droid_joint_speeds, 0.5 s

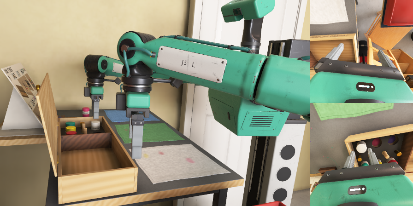R joints 86 21 -79 81 84 -99 46, 660 -73 91, 0 0 -100, -23 97 0, 41. L joints 103 69 -92 108 98 -98 40, 526 399 150, 0 0 -100, 0 100 0, 110. Torso joints 558. Base. Camera 565 925 351, -15 -97 -20, -99 14 6

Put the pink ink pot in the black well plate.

[0.07, 0.20, 0.01, -0.02, 0.06, -0.04, -0.20, 0.58, 0.01, 0.00, 0.00, 0.00, 0.01, -0.01, 0.00, 0.00, -0.005, 0.000, 0.000, 0.000]
